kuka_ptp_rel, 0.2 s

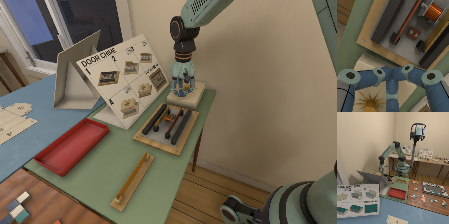R joints 13 21 98 3 51 -34, 470 -113 899, 0 0 -100, 95 31 0, 0, tips 0 -8 142, 5 2 141, -6 2 141. Torso joints 194. Base. Camera 133 328 1255, 53 -56 -63, -74 -68 -2

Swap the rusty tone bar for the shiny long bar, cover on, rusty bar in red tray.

PTP_REL {A1 -4.30, A2 -2.97, A3 5.40, A4 -0.84, A5 -2.65, A6 4.66}
SET_thumb({thumb_x 0.0, thumb_y -5.7, thumb_z 2.4})
SET_index({index_x 6.9, index_y 3.1, index_z 3.6})
SET_middle({middle_x -5.9, middle_y 3.0, middle_z 3.5})
